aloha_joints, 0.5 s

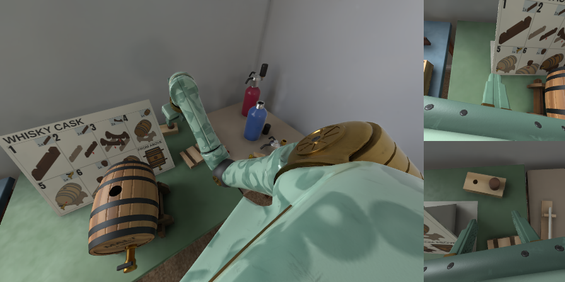R joints 41 5 6 113 59 -148 59, 567 -313 943, 52 -10 -85, -13 -99 4, 62. L joints 87 66 -75 122 82 -64 -133, 551 226 1004, 62 -35 -70, -51 -86 -2, 0. Torso joints 275. Base. Head -48 47. Camera 145 -60 1310, 46 -51 -73, -75 -66 0
[1.516, 1.157, -1.312, 2.126, 1.433, -1.115, -2.321, 0.00, 0.721, 0.088, 0.100, 1.969, 1.033, -2.580, 1.027, 0.56, 0.275, 0.000, 0.000, 0.000, -0.844, 0.815]

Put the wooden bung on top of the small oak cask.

[1.516, 1.157, -1.312, 2.126, 1.434, -1.114, -2.323, 0.00, 1.064, 0.246, -0.007, 1.210, 0.984, -2.213, 0.725, 0.56, 0.275, 0.000, 0.000, 0.000, -0.844, 0.815]
